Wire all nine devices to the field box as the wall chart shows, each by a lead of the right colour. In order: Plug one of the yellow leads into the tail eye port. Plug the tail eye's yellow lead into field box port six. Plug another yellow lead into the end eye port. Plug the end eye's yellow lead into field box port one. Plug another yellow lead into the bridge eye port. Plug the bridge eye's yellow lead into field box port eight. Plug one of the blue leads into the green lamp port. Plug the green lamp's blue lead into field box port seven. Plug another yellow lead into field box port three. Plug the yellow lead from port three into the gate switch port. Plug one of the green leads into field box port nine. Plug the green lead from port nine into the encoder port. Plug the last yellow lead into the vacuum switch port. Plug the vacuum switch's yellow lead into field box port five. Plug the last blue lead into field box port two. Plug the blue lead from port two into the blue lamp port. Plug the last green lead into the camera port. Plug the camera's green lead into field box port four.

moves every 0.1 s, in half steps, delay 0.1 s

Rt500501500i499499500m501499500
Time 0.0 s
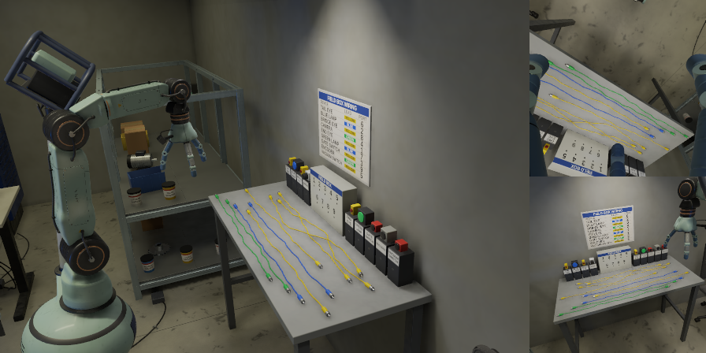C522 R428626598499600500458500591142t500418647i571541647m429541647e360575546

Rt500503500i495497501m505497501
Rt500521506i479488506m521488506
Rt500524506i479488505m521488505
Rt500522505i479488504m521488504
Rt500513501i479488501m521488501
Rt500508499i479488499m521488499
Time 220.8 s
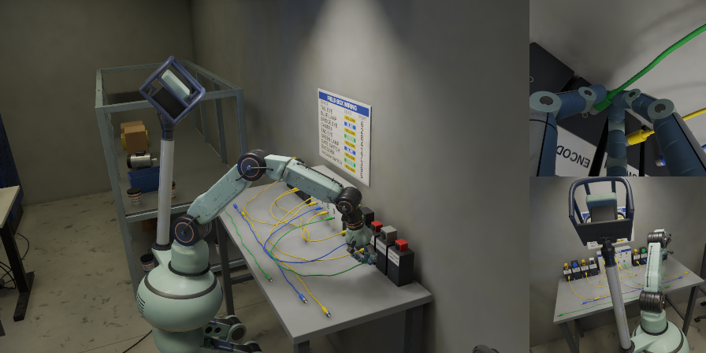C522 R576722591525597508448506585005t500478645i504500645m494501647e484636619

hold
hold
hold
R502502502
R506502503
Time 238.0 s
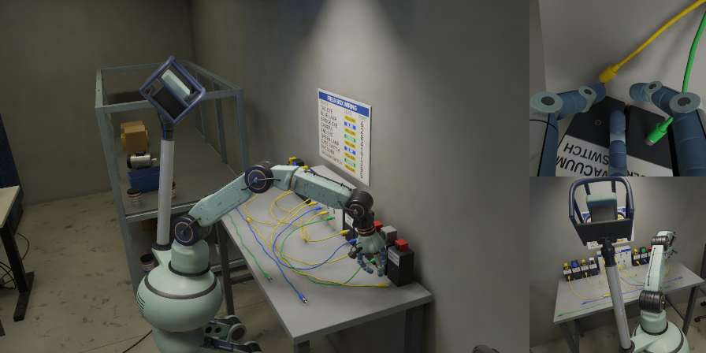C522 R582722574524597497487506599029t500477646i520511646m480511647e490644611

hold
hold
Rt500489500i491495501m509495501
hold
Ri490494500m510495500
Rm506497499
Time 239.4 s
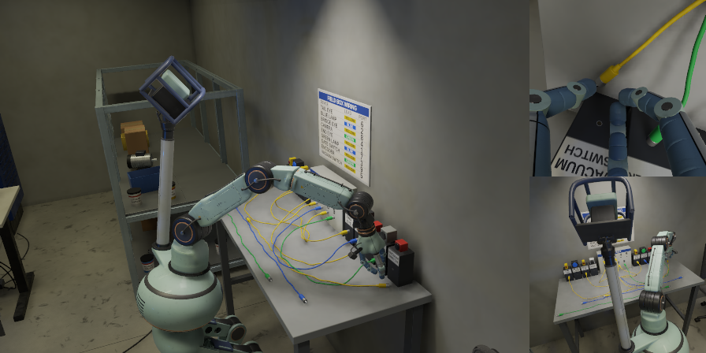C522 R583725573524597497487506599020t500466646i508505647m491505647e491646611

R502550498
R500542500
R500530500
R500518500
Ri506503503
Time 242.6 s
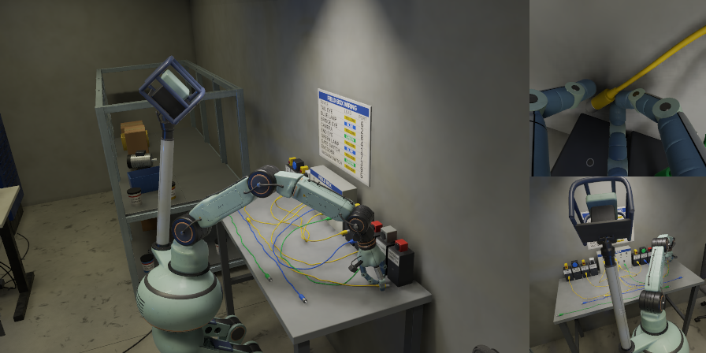C522 R583734573525597497487507599016t500469644i506504645m492506647e492648610

Ri517515507
hold
hold
R500506502
R498498502
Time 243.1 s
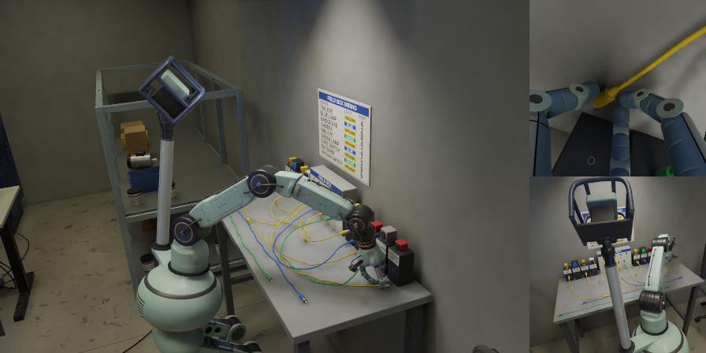C522 R583733573524597497487506599022t500471644i508508646m489513649e492648610

R500498500500502502500i501495501m502490497
R500502502500504500500i498489499m504489496
R500508502i495482496
R500510500i494485495m502498499
R500514500i497496498
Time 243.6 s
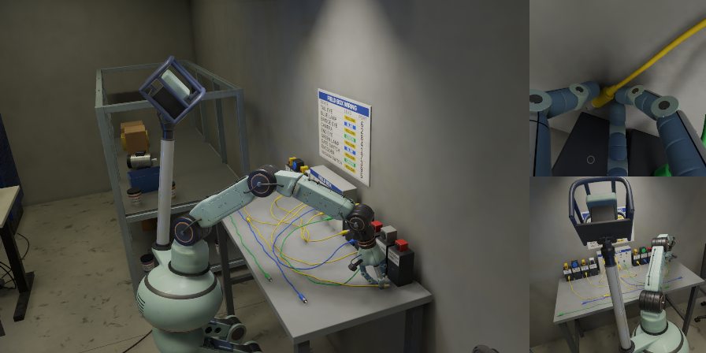C522 R583734573524597497489506599016t500470645i507496645m491505647e492648610

R500514500t500501500i500508501
Rt500504499i503518503
Rt500505498i504521502m499502501
Rt500502499i505522503m499503501
Rt500498501i510520505m499503502
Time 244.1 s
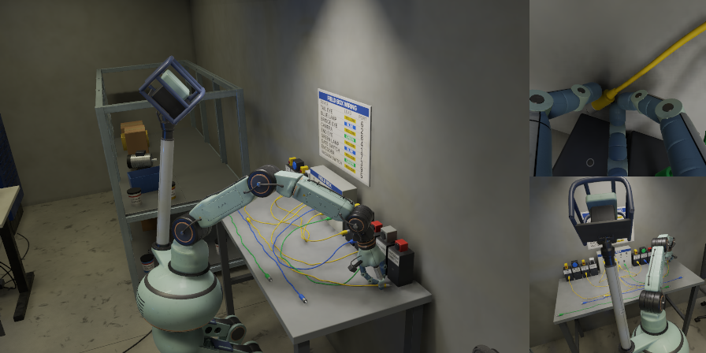C522 R583734573525597497489506599016t500474643i504511644m491505646e492648610

R500514500i513510506
Rt500499503i505490503m504497500
Rm504497500
Rt500502502m504497500
Rt500504500i502494502m504499500
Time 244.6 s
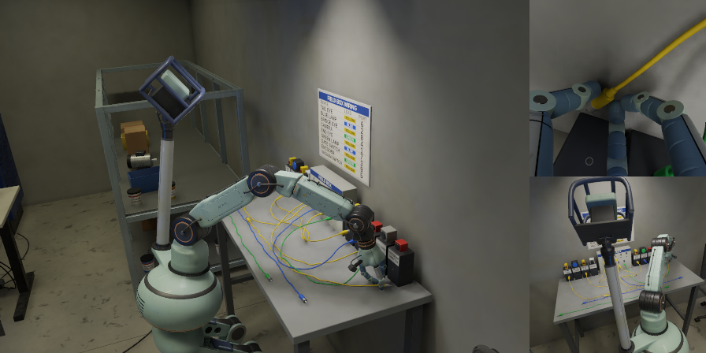C522 R583734573525597497489506599013t500472647i504508645m493502647e492648611

Rt500505500i501495502
Rt500506500i500495502
Rt500502499i501496500m505499498
Rt500514494i487488489m521490486
Rt500525486i475481475m534483470
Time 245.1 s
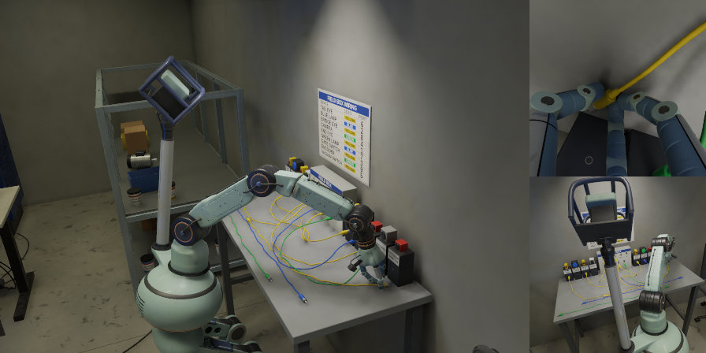C522 R583734573525597497489506599009t500476646i503505645m493501647e492648611

Rt500531482i469479466m539481461
Rt500529483m538481462
R498508498
R498488498i470481469
R498466498
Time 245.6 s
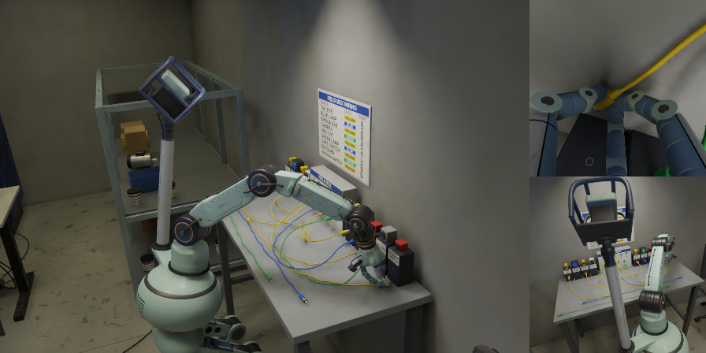C522 R583733573524597497489506599005t500479645i502503644m493501646e492647611

R498450500500498502500t500524487i473483474m536484468
R496452499500492502500t500519491i478486481m531487476
R494468497500482500500
R493488495500472500500m530485476
R491500493500466500500t500520490
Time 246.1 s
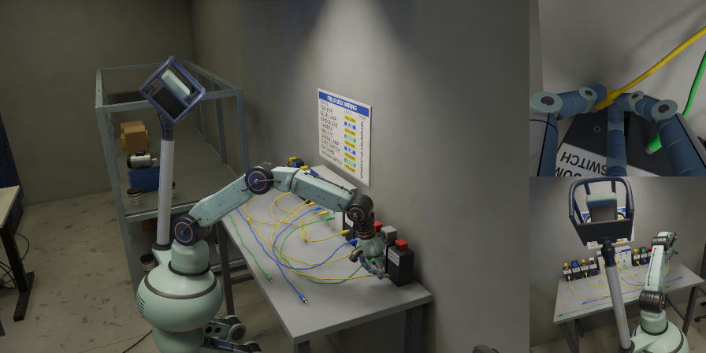C522 R582724573524597500476506597006t500478645i503503644m493501647e490645610

R493502493500464500500
R491504493500466500500
R491506493500470500500m530485475
R493506495500476500500
R494502497500484500500
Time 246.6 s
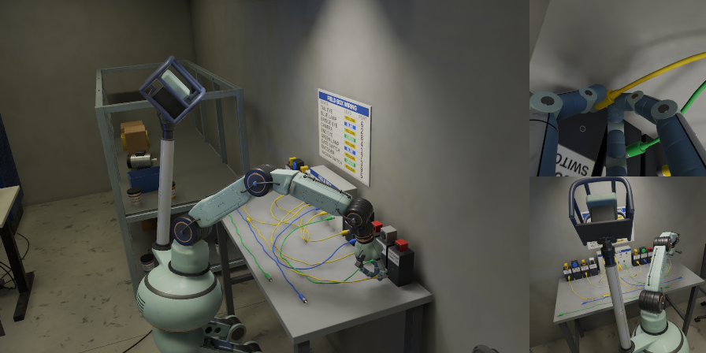C522 R579725571523597507449506586006t500478645i502503644m493501647e490646607

R496500499500492500500
hold
hold
R509492505502494498500
R517484510503488494500
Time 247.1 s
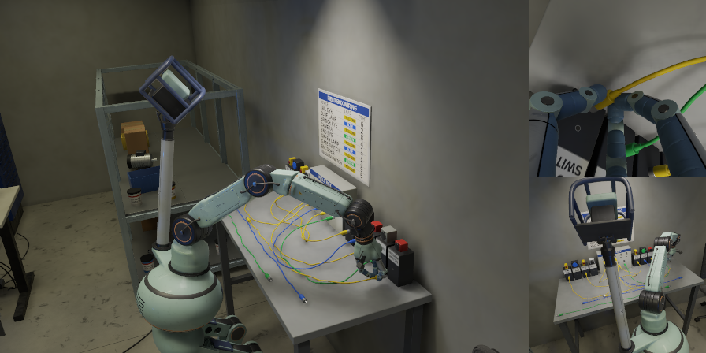C522 R580724571523597508445506583006t500478645i502503644m493501647e490646607

R521486511503488494500
R519492511503492496500
R511498506
Rm531485474
hold
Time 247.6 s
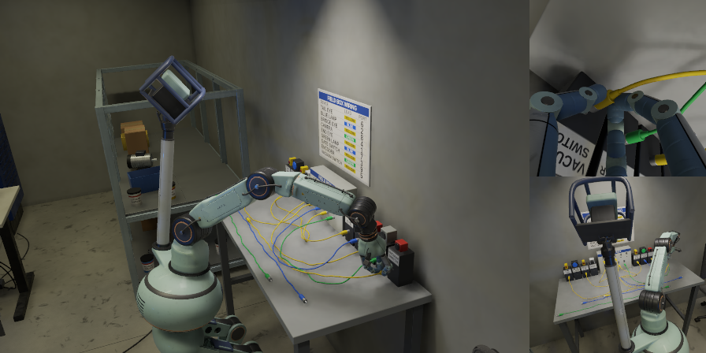C522 R583722573525596511440506580006t500478645i502503644m493501647e491648606

hold
R504498501
R508498503
R510500503
R512500504
R512500504
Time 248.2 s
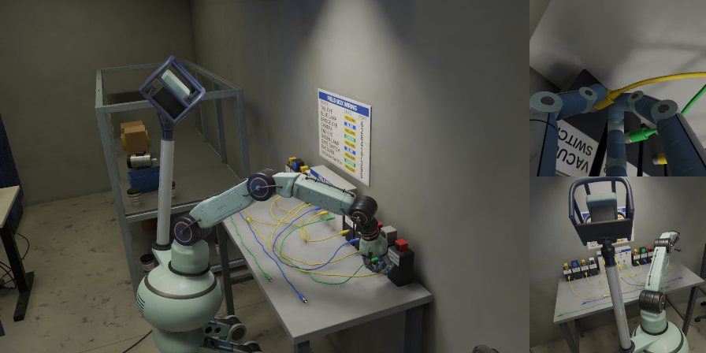C522 R585722574525596511440506580005t500479645i503503644m493501647e492650606

R513500506t500521490i476485479m532484473
R519500507t500524488i473483475m534483469
R521500507t500526485i470481470m537481464
Rt500527484i469480467m538480461
Ri469480468
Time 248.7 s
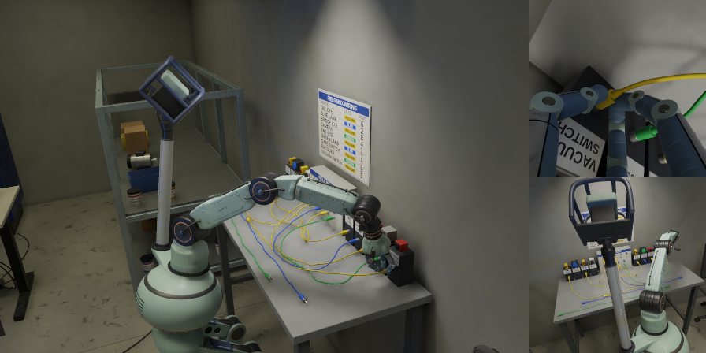C522 R587722575525596511440506580005t500480645i503504644m494502647e494653605

Rt500526485
hold
hold
R504500503
R498500500
R498500500
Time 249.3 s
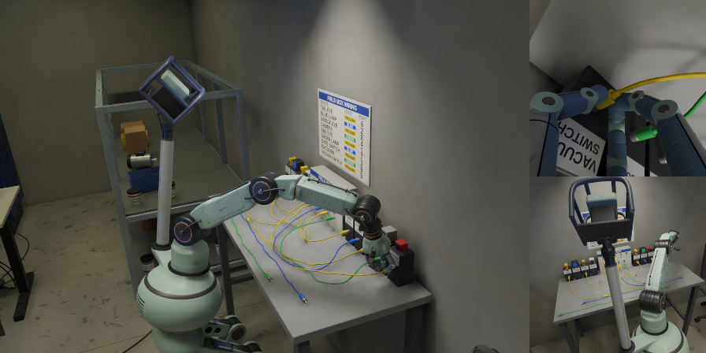C522 R587722575525596511440506580005t500480645i503503644m494502647e494652606

hold
Rt500524487i472482472m536482466
Rt500523488i473483474m535482468
Rt500502498i493494495m517492488
Rt500484499i506502503m498503500
Rt500486497
Rt500486497
